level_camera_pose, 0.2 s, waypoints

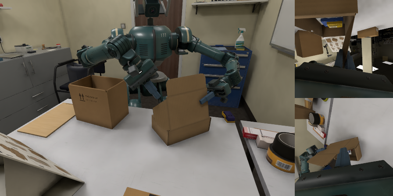R 28 244 532, 58 82 -2, -78 54 -32, 0. L 226 319 627, -82 34 -47, 38 -29 -88, 8. Base. Camera 478, -1 43 90, 100 2 0
R507561383558582498422554468000 L557580407418534453538471412008 B500500500

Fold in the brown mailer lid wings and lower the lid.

R508569378561579497425558468000 L556580407418534454537470412000
